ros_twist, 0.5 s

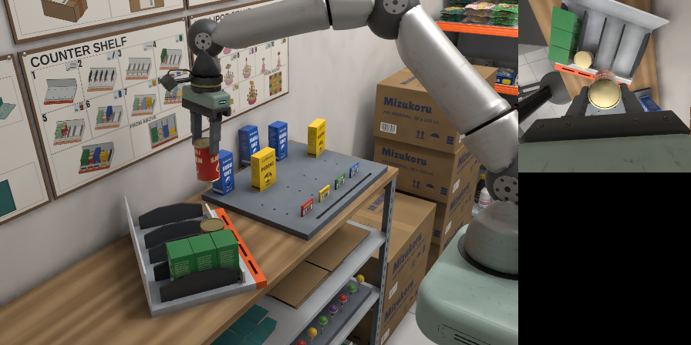R 626 193 263, 2 10 -99, 98 -18 0, 52. Base. Camera -77 885 688, 56 -69 -45, -79 -61 -3

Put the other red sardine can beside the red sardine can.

twist: {linear: {x: -0.033, y: 0.200, z: -0.048}, angular: {x: -0.01, y: 0.01, z: 0.35}}
gripper: {position: 0.044}
cmd_vel: {linear: {x: 0.000, y: 0.000}, angular: {z: 0.000}}
